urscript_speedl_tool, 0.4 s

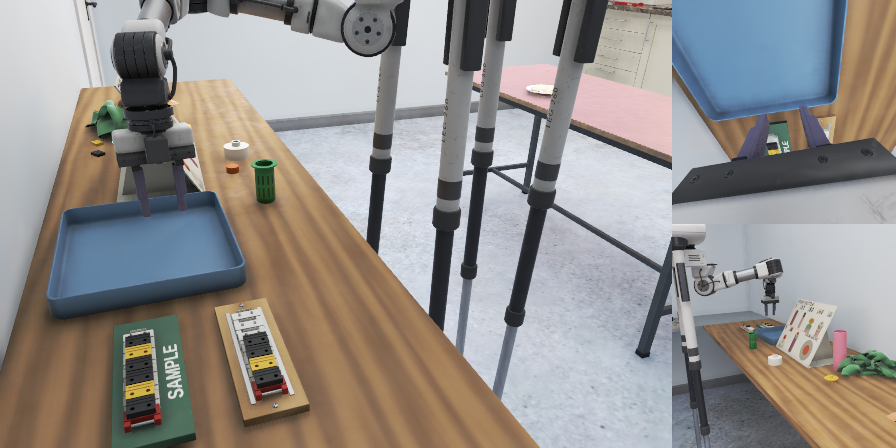R -268 358 785, 4 99 -10, 92 0 40, 43. Base. Camera 501, 0 44 90, 100 0 0

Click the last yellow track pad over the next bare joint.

speedl(in_tool([0.000, 0.000, 0.000, 0.00, 0.00, 0.00]), a=5)
rq_move(155)
set_base([0.087, -0.181, 0.060])
